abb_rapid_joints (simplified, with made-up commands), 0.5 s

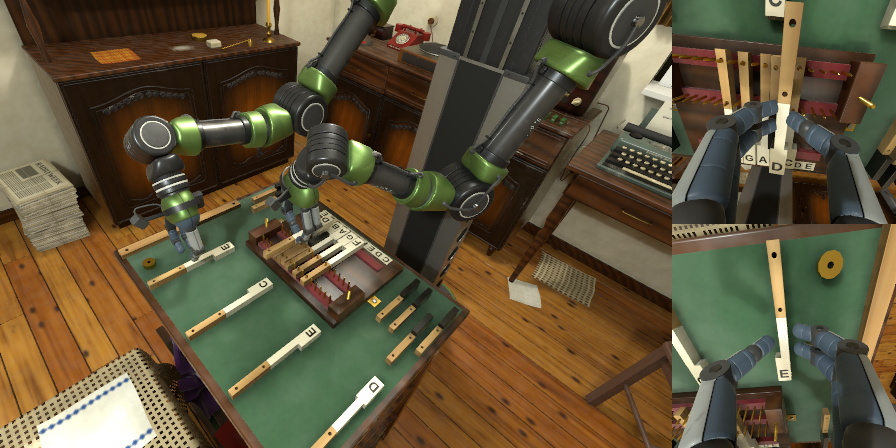R joints 2 35 64 40 -98 94, 675 -176 831, 1 0 -100, -2 -100 0, 20, tips 0 -19 145, 12 18 146, -12 18 147. L joints -29 14 103 31 -96 127, 479 -50 861, 1 7 -100, -1 -100 -7, 6, tips 0 10 144, 12 -13 146, -12 -13 146. Torso joints 582. Base. Camera 869 364 1397, -58 -47 -66, -70 71 11
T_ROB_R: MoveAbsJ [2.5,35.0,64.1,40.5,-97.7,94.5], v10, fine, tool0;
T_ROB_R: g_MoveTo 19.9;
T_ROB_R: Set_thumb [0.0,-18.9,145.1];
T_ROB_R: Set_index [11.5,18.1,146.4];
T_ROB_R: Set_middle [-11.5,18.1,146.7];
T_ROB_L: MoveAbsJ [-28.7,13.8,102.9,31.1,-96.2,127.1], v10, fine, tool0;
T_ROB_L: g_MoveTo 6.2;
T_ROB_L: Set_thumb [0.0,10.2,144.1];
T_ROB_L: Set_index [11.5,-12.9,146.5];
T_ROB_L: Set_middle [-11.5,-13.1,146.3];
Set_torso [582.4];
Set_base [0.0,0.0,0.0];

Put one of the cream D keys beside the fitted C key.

T_ROB_R: MoveAbsJ [2.4,35.0,64.2,40.4,-97.6,94.4], v10, fine, tool0;
T_ROB_R: g_MoveTo 20.3;
T_ROB_R: Set_thumb [0.0,-18.7,145.1];
T_ROB_R: Set_index [11.5,18.2,146.3];
T_ROB_R: Set_middle [-11.5,18.2,146.6];
T_ROB_L: MoveAbsJ [-35.7,12.8,104.1,28.2,-93.9,132.8], v150, fine, tool0;
T_ROB_L: g_MoveTo 0.0;
T_ROB_L: Set_thumb [0.0,-16.3,128.4];
T_ROB_L: Set_index [11.5,12.1,133.5];
T_ROB_L: Set_middle [-11.5,11.4,133.8];
